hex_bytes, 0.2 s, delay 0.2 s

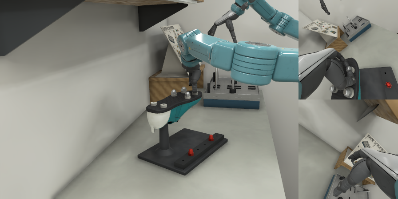R 334 117 1321, 0 100 0, -88 0 48, 96, tips 15 -12 123, 21 106 124, 4 106 125. L 155 273 1005, 0 100 0, -11 0 -99, 7, tips 18 -31 106, 18 -62 108, 6 -45 63. Base. Camera 470, -1 28 96, 100 5 0

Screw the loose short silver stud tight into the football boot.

8008008008008008000008008008008008008008008008008048147FA80D80F38FD6B7FC81D7FF8007D480080080D83E800800800
